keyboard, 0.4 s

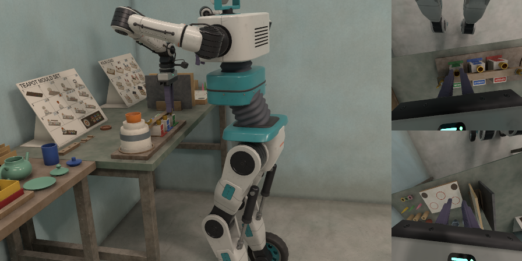R 9 261 2143, -16 98 14, -66 0 -75, 31. L -137 405 1706, -1 100 -1, -26 -1 -96, 19. Base. Camera 496, -2 29 96, 100 6 0

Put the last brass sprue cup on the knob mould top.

L> a1 f10 w1 x19
